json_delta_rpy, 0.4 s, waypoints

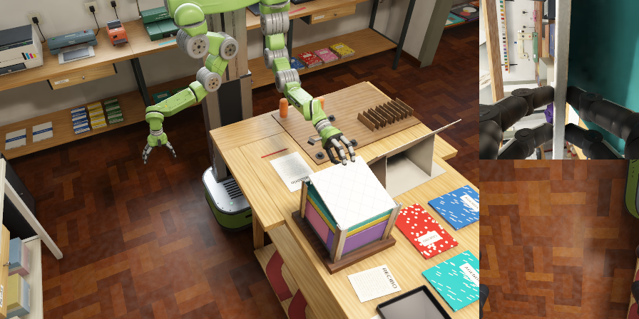R 128 -474 806, 2 -13 -99, 0 99 -13, 126, tips 18 -74 147, 18 74 147, -18 74 147, -18 -74 147. L 821 106 1127, 96 0 -27, -27 -1 -96, 5, tips 19 11 146, 18 -10 146, -18 -11 146, -18 11 145. Base. Camera 1530 -565 2070, -67 25 -70, 40 92 -6

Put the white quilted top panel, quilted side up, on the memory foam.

{"right": {"position": {"x": 0.0, "y": 0.1, "z": 0.0}, "thumb": {"thumb_x": 0.0, "thumb_y": 0.1, "thumb_z": 0.0}, "index": {"index_x": 0.0, "index_y": -0.1, "index_z": 0.0}, "middle": {"middle_x": 0.0, "middle_y": -0.1, "middle_z": 0.0}, "ring": {"ring_x": 0.0, "ring_y": 0.1, "ring_z": 0.0}}, "left": {"position": {"x": -2.4, "y": 0.1, "z": -29.5}, "rotation": {"roll": 0.0, "pitch": 9.0, "yaw": 0.0}, "grip": 0.00, "thumb": {"thumb_x": 0.0, "thumb_y": -8.8, "thumb_z": -3.9}, "index": {"index_x": 0.0, "index_y": 10.3, "index_z": -4.2}, "middle": {"middle_x": 0.0, "middle_y": 9.2, "middle_z": -4.2}, "ring": {"ring_x": 0.0, "ring_y": -10.7, "ring_z": -5.0}}, "base": {"forward": 0.0, "left": -0.1, "turn_left": 0.0}}
